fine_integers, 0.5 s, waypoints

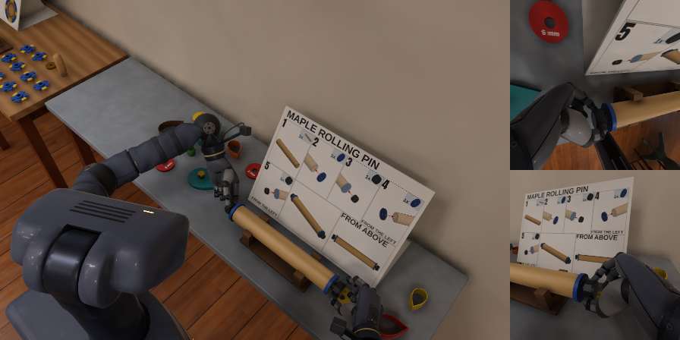R 471 -132 860, 20 71 -68, 96 1 29, 18, tips 14 23 124, 16 68 125, 7 43 71, -10 40 63, -21 39 57. L 468 228 857, -63 -71 -33, -46 -1 89, 18, tips 15 -23 124, 15 -69 125, 7 -44 71, -10 -40 63, -21 -39 57. Base. Camera 20 -274 1795, 48 44 -76, 68 -73 0
47129,-13188,85950,-17101,-19492,-10282,1816,1446,2250,12417,1627,6800,12478,670,4332,7101,-968,4001,6318,-2085,3922,5733,46833,22770,85721,16472,-9750,-2583,1775,1544,-2344,12419,1452,-6879,12519,676,-4360,7096,-971,-3987,6278,-2088,-3890,5660,0,0,0

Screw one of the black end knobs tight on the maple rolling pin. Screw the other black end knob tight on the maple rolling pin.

47465,-13180,85849,-17559,-15252,-3787,335,1765,5149,11509,1911,4327,11609,673,4338,6607,-967,4015,5961,-2059,3929,5380,46650,22854,85953,17532,-13816,2076,261,1723,-5163,11516,1921,-4084,11531,684,-4368,6555,-964,-4048,5761,-2070,-3925,5332,10,2,4
